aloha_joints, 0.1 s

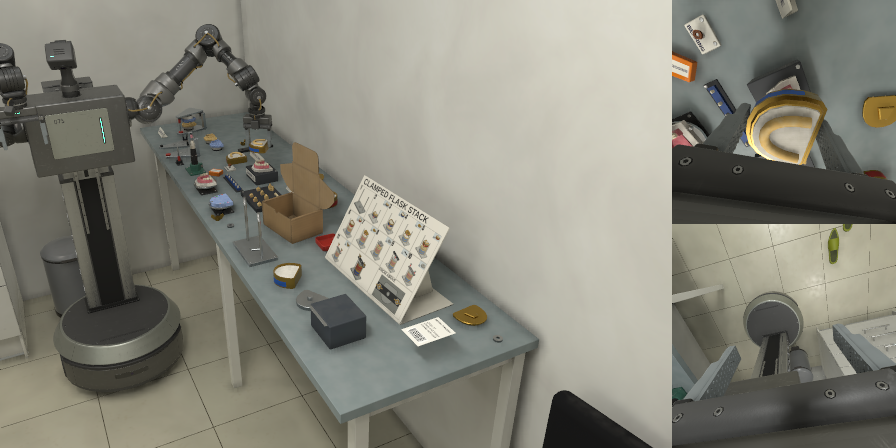R joints 142 31 -89 126 -84 53 -171, 342 -181 350, 0 0 -100, 0 -100 0, 110. L joints 23 132 -57 113 -51 25 58, 178 674 150, -1 1 -100, 58 82 0, 77. Torso joints 700. Base. Camera 2501 -119 1039, -80 39 -46, 45 90 -1
[0.397, 2.311, -0.992, 1.978, -0.890, 0.435, 1.012, 0.70, 2.484, 0.532, -1.551, 2.199, -1.460, 0.917, -2.982, 1.00, 0.700, 0.000, 0.000, 0.000]

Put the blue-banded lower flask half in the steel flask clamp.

[0.357, 2.284, -0.815, 2.087, -0.942, 0.408, 1.354, 0.56, 2.483, 0.534, -1.551, 2.200, -1.460, 0.917, -2.982, 1.00, 0.700, 0.000, 0.000, 0.001]
